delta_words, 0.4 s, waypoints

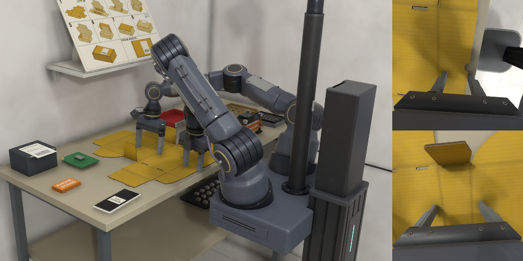R -166 729 1744, -8 99 -11, -79 0 61, 100. L 4 730 1589, -6 100 4, 78 7 -62, 51. Base. Camera 1604, 1 35 94, 100 -2 0

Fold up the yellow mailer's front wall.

R down 13 tipaway 0 L left 9 up 3 away 7 tipaway 0 close 1 B500500500
